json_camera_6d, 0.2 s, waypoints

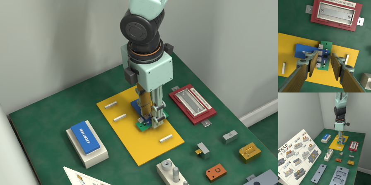R 36 61 1244, 8 68 73, 56 58 -60, 42. Camera 996, -8 -68 -73
{"arm": {"position": [0.036, 0.061, 1.244], "rotation": [0.827, -0.455, 0.330, 0.556, 0.576, -0.599], "gripper": 0.042}}

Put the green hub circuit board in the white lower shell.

{"arm": {"position": [0.034, 0.057, 1.240], "rotation": [0.831, -0.452, 0.325, 0.550, 0.580, -0.601], "gripper": 0.033}}
